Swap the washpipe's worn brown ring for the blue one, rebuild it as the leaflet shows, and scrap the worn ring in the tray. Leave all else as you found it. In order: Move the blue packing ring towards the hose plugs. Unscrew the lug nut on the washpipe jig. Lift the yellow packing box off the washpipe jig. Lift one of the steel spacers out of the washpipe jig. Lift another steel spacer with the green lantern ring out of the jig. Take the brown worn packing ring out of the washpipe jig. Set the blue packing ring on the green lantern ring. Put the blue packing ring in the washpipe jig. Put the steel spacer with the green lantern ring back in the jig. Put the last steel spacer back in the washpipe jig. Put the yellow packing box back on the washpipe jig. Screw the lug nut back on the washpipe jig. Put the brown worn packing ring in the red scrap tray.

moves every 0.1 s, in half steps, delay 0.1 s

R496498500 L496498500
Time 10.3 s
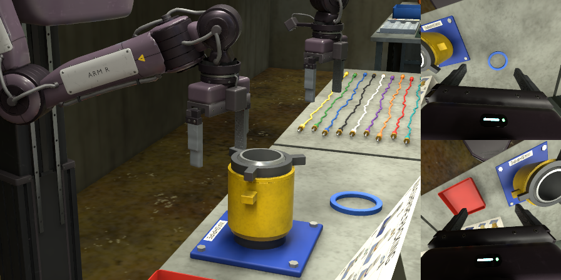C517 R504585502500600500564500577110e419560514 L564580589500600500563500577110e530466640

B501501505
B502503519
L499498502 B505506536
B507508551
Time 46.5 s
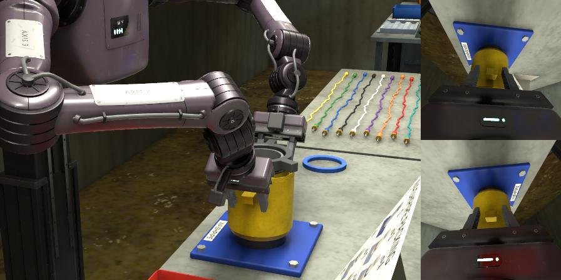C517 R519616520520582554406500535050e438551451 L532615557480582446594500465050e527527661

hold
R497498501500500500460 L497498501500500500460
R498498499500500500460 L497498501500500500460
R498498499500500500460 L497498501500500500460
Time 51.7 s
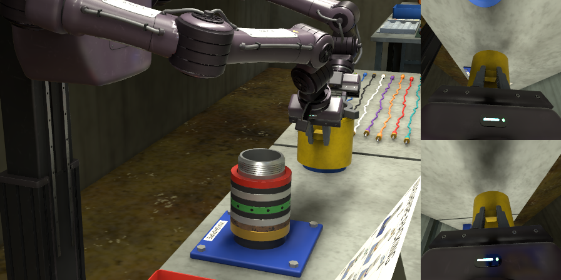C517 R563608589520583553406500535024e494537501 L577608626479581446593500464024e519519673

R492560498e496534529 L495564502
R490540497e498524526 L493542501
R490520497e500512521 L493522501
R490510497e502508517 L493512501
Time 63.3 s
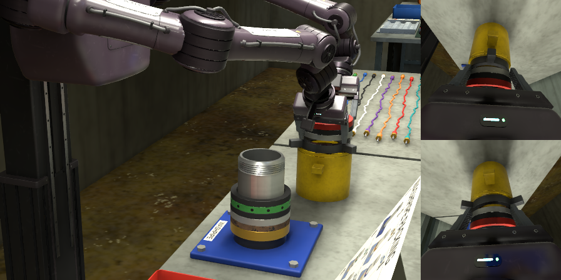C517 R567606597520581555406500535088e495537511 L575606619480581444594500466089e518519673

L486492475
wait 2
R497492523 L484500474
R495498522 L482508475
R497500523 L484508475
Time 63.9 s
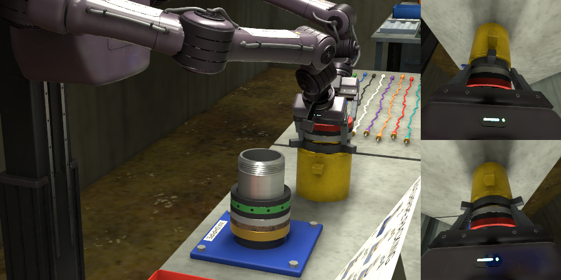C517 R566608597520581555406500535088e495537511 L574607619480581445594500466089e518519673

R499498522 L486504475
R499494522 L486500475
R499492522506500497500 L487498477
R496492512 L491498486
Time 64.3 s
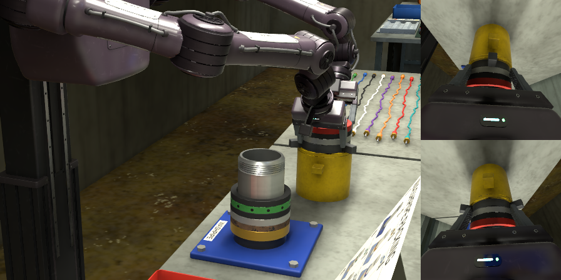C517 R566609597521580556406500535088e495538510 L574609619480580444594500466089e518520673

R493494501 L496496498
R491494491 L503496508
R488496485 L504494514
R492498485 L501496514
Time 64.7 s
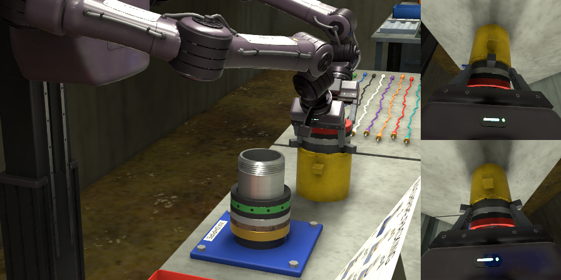C517 R565608596521579557406500535085e494539508 L575609621478579443594500465085e519520672

R495498493
R496498498
hold
hold
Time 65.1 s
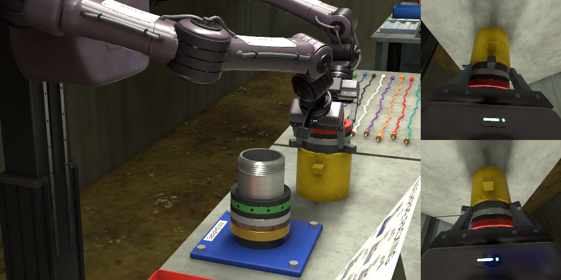C517 R565609595521579558406500535085e494540506 L575609622478579442594500465085e520520672

hold
L496496495
R496496495
hold
hold
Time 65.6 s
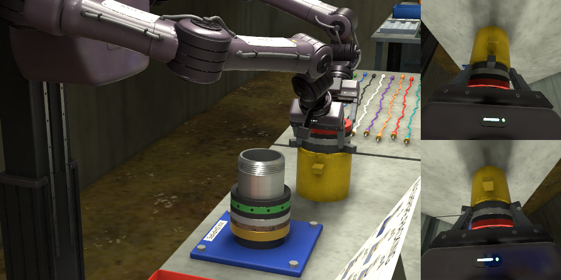C517 R565608595521579558406500535085e494540505 L575609622478579442594500465085e520520672

hold
R496478500 L496476500
R496454498 L495452497
R494432494 L494432494
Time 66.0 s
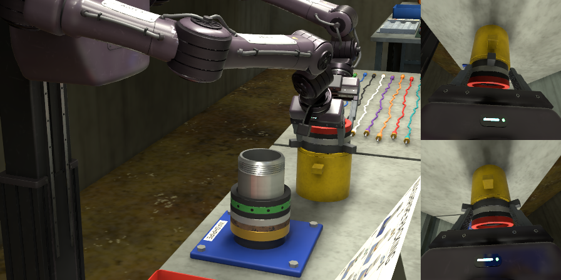C517 R565605595521579558406500535085e494539505 L575605622479579442594500465085e519519672

R489424492 L491422491
R482432479500502500500 L484432478500502500500
R474452464500504500500e492480455 L475450462500504500500
R462472444500504500500 L463472442500506500500
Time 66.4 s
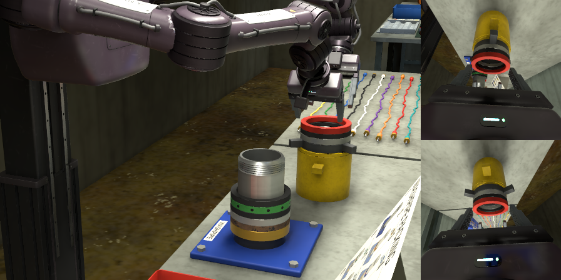C517 R562591591522579557407500536085e494534499 L573591619478579442593499464085e516515675

R450488428502504501500 L453488426500506500500
R441496419502506501500 L446496415499506502500
R436498412500506500500 L444496409500506500500e506498492
R436498412500506500500 L444498409500508500500e515496485
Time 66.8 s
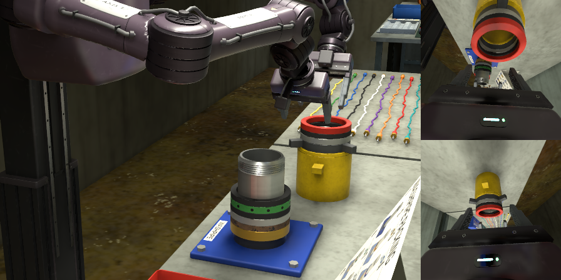C517 R551588575525579557409500540085e487535482 L563589602475579444592500460085e515516677

R436502412500506500500 L444496409500508500500e521500482
R438502411500506500500 L443498411500506500500e522504480
R438498411500508500500 L444498409498506499500e524502472
R436500412500508500500 L442498408498508499500e530500464
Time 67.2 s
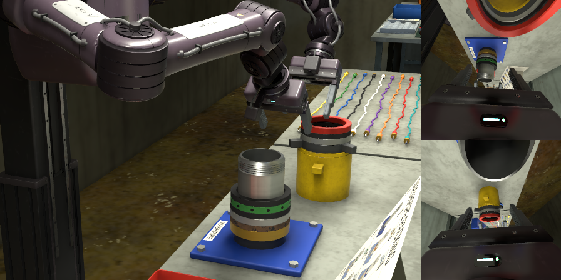C517 R538589556528579555411500545085e472537463 L551589582473579445589500455085e518515674

R438500413500506500500 L444498409500508500500
R439500414502506501500 L446498410500506500500
R442502417501506503500e408482456 L446500415499506502500
R451508431499504502500e422482468 L456508429500506500500
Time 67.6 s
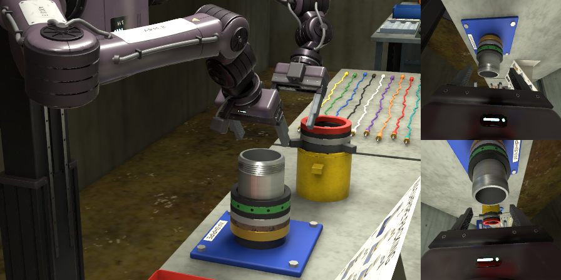C517 R525589536531578554414500550085e451536449 L539589562469579447587500450085e525516666

R462520448500504500500e436490480 L465520446
R474542468 L478540465498502499500
R486562484 L486560484
R496576495 L494576494
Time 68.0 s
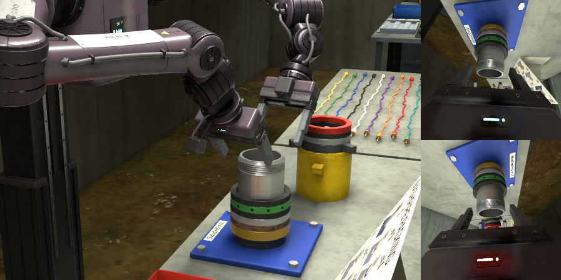C517 R517596526532578553415500552085e436533444 L533595551468579448585500448085e530518657

R498584499 L500584500
R499588502 L499588502e508534477
R499588502 L496588503500500500500e507534474
R497578501 L497578501e508530472
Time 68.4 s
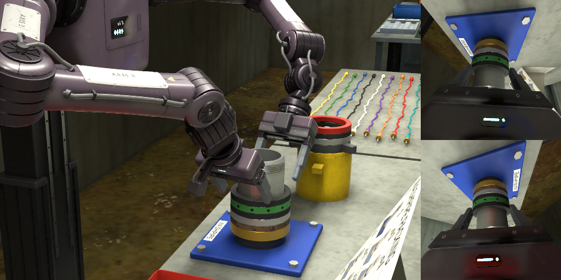C517 R517615526532579553415499552085e436540446 L533614551468579448585500448085e532526653

R497566501 L497568501
R499544506 L495544497
R503520511 L492520494
R506504514 L490504488
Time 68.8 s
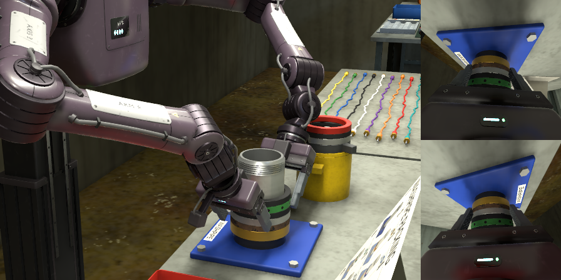C517 R518627527532578553415500552085e438546448 L532627550467579448585500447085e533532648

R509498518 L488498485
R510496519 L485494481
R508494523 L483494477
R510492523 L484494475
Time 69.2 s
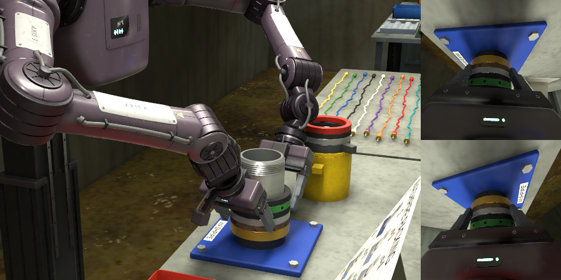C517 R519628528532580551415500553087e440547450 L531628549469580449586500448087e533533647

hold
hold
R508480523 L483480477
R508464523 L481466476
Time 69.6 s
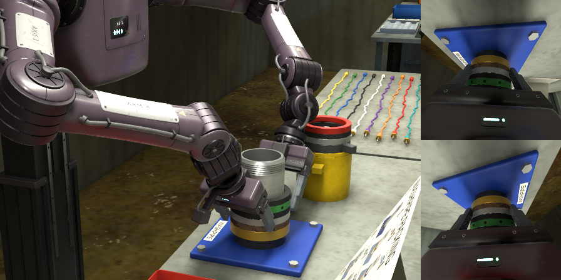C517 R519628528531580551415500553087e441547450 L531627548469581450586501448088e533533646

R508442523 L483444477
R508426524e508478493 L482428479
R508414524e511472492 L482416479
R508410524 L482410479
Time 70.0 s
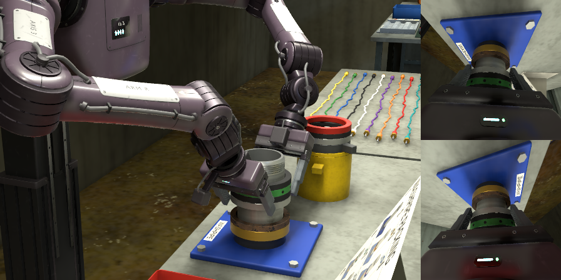C517 R519617528531581550415499553088e440544448 L531617548469581450586501448088e533529649

R508408523 L483408477
R508406523 L483408477e500466504
R508406523 L483408477
R508408524 L483410480
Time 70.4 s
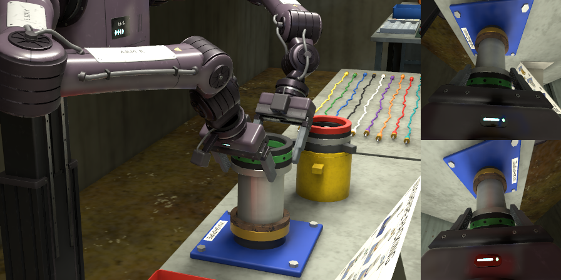C517 R519600528531581550415499553088e440537446 L531599548469581450586501449088e532521653

R513418532 L487422486
R519432542 L494436499
R532452560507494495500 L503458515492500503500
R544470575506492494500 L514476533492498503500
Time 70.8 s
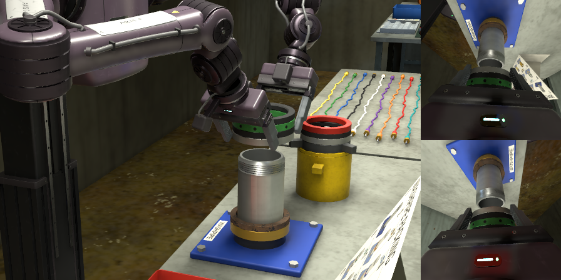C517 R520586531531581550415499553088e443532446 L532585551470581450586500449088e531516656

R556482595508492493500e588508540 L527490551492496503500
R563488608508492493500 L536496564492496503500
R566490614508492493500 L540498571494496503500
R566490614508490493500 L540500571495496502500e475498534
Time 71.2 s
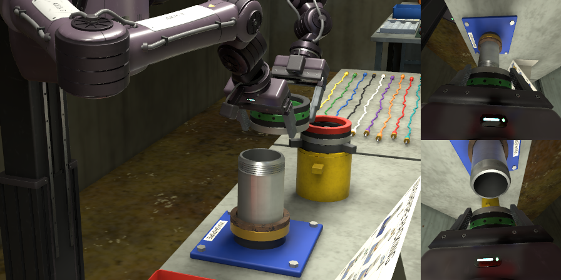C517 R531586546528581551413499549088e461533453 L542585567472581448588500453088e524515666

R565490613508490493500 L538500570495494502500e475496530
R565488613508492493500 L538500570495494502500
R565486613508492493500 L539500568493496501500
R565486613508492493500 L540500569495494502500
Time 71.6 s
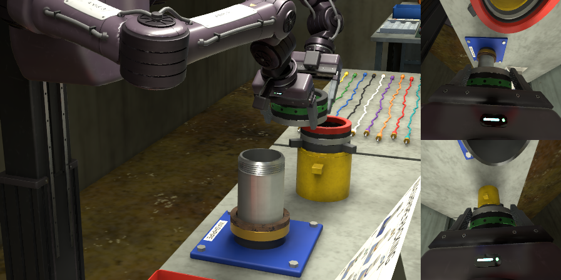C517 R545588566525582552410499544088e479534469 L554586587474581447590500457089e517515674

R565486613510492494500 L540500569495494502500
R563488612510492494500 L541502567495494502500
R558488608511494492500e544486605 L537502563495496502500
R553488601511494492500 L533502554495496502500
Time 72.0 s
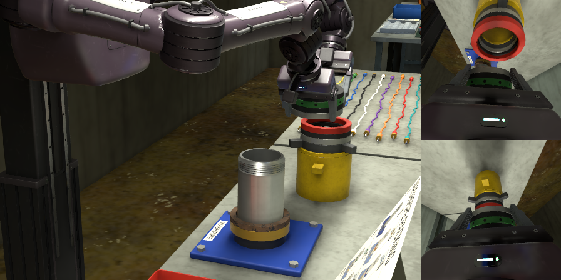C517 R558589585521582554408499538088e491532489 L566588607477580445593501463089e514515677

R540498582 L522512536
R529508565508498493500 L510522519495500502500
R517516545 L501526498495500502500e517502484
R508512531 L492524485
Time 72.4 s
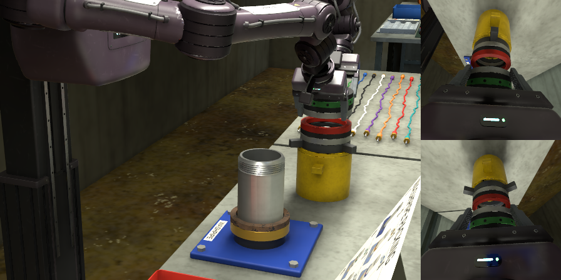C517 R566593597520581555406500535088e496530506 L574593619479580444594500466089e516515676

R502502526509500496500 L487510477
R500490525
hold
hold
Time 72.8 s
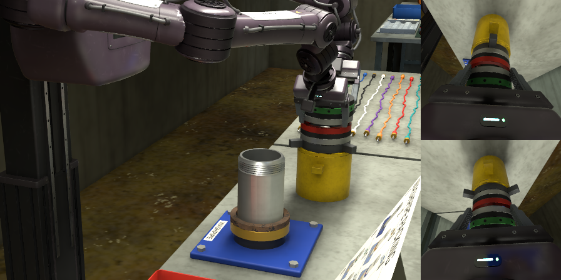C517 R566596597520581555406500535088e496532508 L574596619480581445594501466089e516516675

hold
hold
hold
R500490525 L485500476
R499498524 L485508476
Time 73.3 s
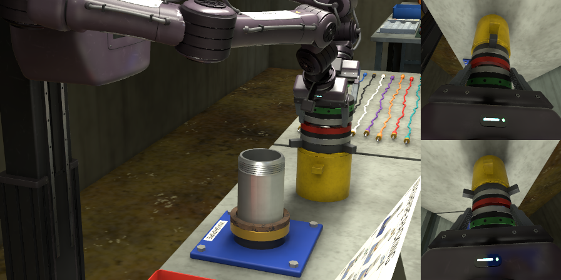C517 R566596597520581555406500535088e496532509 L574596619480581445594501466089e516516675

R499500524 L485510476
R500498525 L485506476
R500494525
R499494522 L486500479
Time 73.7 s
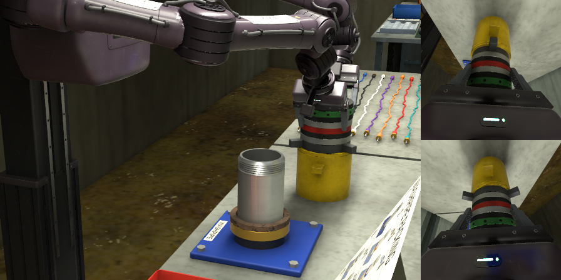C517 R566599597521581555406500535088e496533509 L574599619480580444594500466089e517516675

R495494513 L490498488
R493494501 L496498500
R489494490 L500496509
R488496485 L501494514
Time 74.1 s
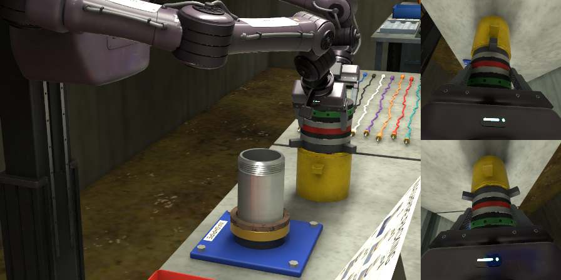C517 R566599597522579557406500535086e495534507 L574599620479579443594500465086e517517674

R490498485 L501494512
hold
L496498500
hold
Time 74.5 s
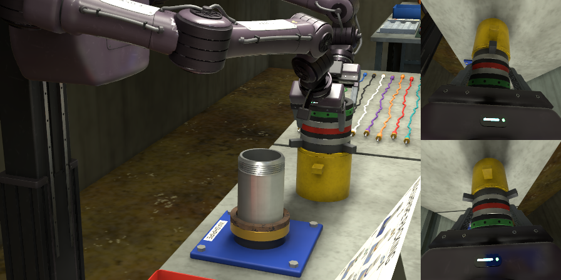C517 R564598595522579558406500535085e495535503 L575598622478579443594500465085e518516674

hold
hold
R496478498 L496478498
R496456498 L496456498
R496436495 L495434497
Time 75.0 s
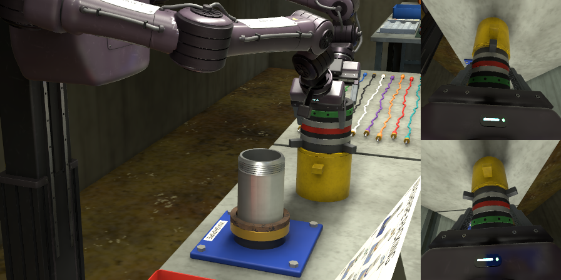C517 R565595595522579558406500535085e495535503 L575596622478579443594500465085e518516674

R492424494500500500481 L490424493500500500481e497472501
R485430481 L485432481e496466500
R477448467 L477448470
R466468448e487490448 L466468453500500500500
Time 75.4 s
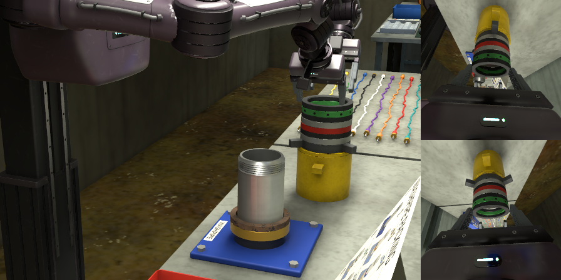C517 R563581592522579558406500535085e495528500 L573581620478579442594500465084e515511676

R458484435e476498431 L458484437
R448494423 L451494426
R444498414 L445496419
R443498411 L445496416
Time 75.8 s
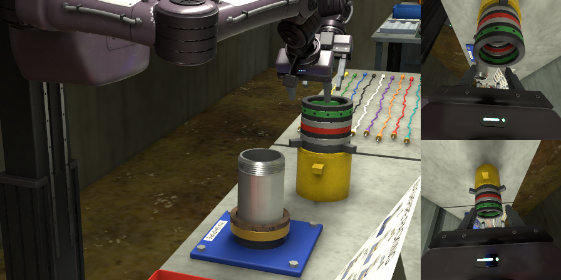C517 R553578577522579558406500535066e490528484 L564578605478579443594500465066e512512679

R442500413 L445498416
R444500414 L445498419
R444502414 L445500419498500499500
R442506413e430498436 L446504417
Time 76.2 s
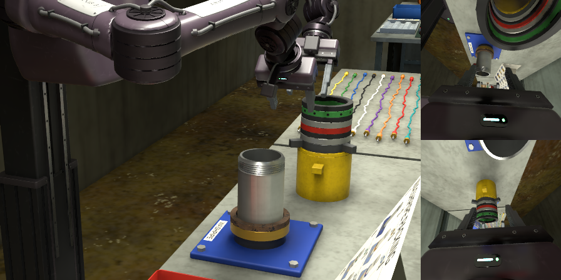C517 R542578558522579558406500535066e477531466 L552578587478579443594500465066e512513679

R442512413 L446508417
R446520415 L445518419
R445528419 L445528421
R450536424 L450534424e539500455
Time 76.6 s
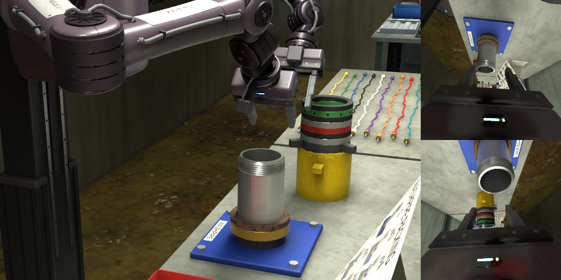C517 R529582539522579558406500535066e460532453 L541582569478579443594500465066e517513675

R454542428497500501500 L454542428501500498500
R462556444492500503500 L464554445506500497500
R471568460486500506500 L472568463514500496500
R484584478479500509500 L485584481520500492500
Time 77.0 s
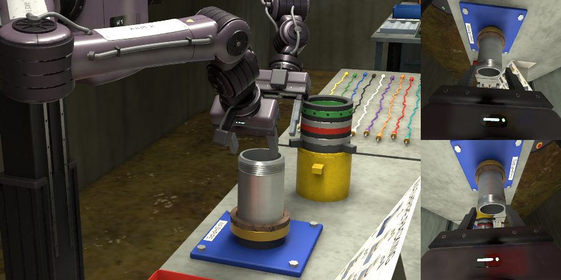C517 R520593525521581555406500535066e444533446 L532593555479581445594500465066e525515665

R495594493477500508500 L496594495523500490500
R498596499480500508500e539524521 L499594502521500491500e531522442
R498588499484500505500 L499590502513498493500e522524450
R496582500 L499584502506498497500
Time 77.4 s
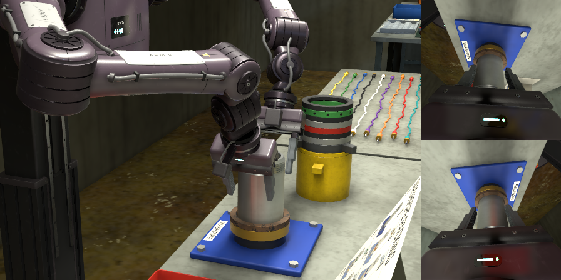C517 R520613523515590542406500535066e449538449 L531613553484590459594500465066e533519651

R495576502 L496574503
R497556501 L496556500
R498538504e510510512 L496538498
R503516511 L496516491
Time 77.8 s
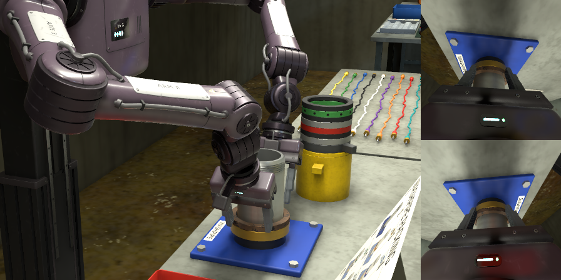C517 R519628523515590540406500535066e451544452 L531628553485591460594500465066e535526646

R505502516 L492502485
R504498518 L492498485
R504496518 L492494480
R503494520 L491494479
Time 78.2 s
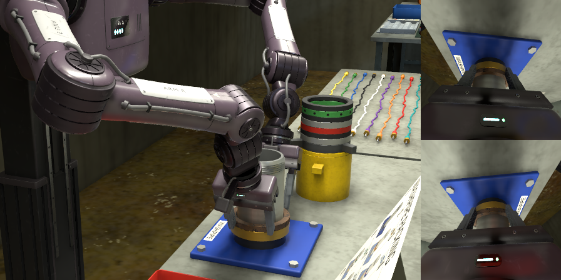C517 R520630525515591539407500536067e454545454 L530630552486591461594500465067e535527643

hold
hold
R502482517 L491482479
R501468519 L491466479
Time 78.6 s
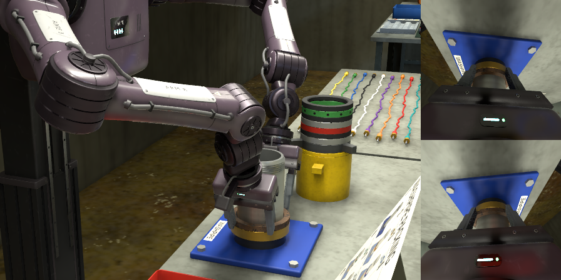C517 R520629525514592538407500536067e454545454 L530630552486592463594500465067e536527642

R501450519 L491448479
R501436519 L491434479
R501426519 L491422479
R502418517 L491414479
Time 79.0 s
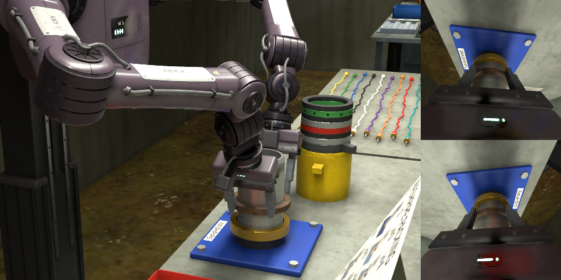C517 R520619525514592537407500536067e454542453 L530620552486592463594500466067e536523644

R501416519505498498500e507488499 L491412479e498462508
R501416519e513470498 L491412479
R500416518e512460495 L491410479
R501416519e511464497 L490412481
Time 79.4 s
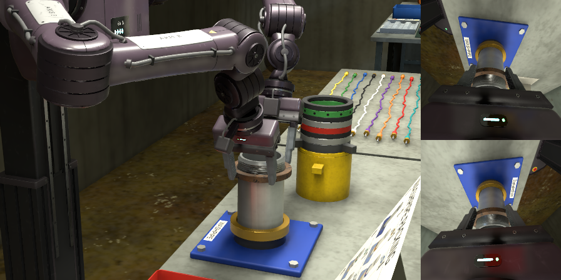C517 R520602525514592537407500536067e455536451 L530602552486592463594500466068e535515647

R500420521e513456498 L489416483
R500426525e514450499 L489424487
R497444539e516464504 L486442501
R494464558e527472512 L483462520
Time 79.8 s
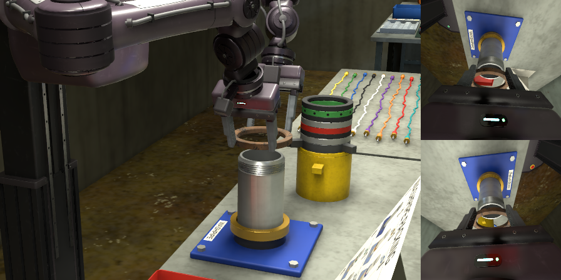C517 R520587526514592537407500536067e456525450 L530587552487592463594500466068e533508650

R492482579 L480484542
R489498598 L477500560
R488506613 L478508576
R488510621 L477512583
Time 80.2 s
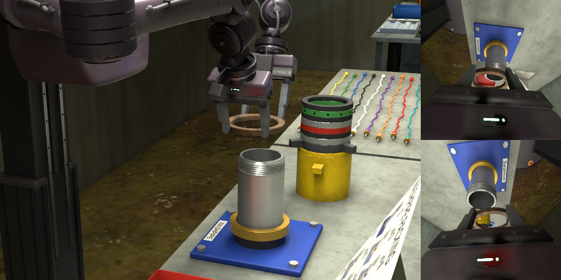C517 R517585539514592537407500536068e463522453 L527585566486592463594500466068e526508662

R492512622 L482514585
R499514622 L489516585495502502500
R509516620e566514576 L496520584
R517518618e561514582 L505522580
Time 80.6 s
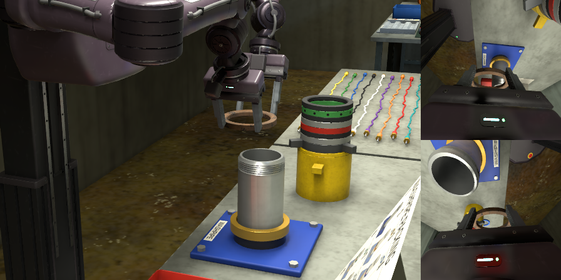C517 R516589562514592536407500536068e478525466 L526589588486592462594500466068e510514681

R523522611e552518582 L511528574
R523530603 L512538567
R520542585 L508550549
R515556569e513550552 L506562532
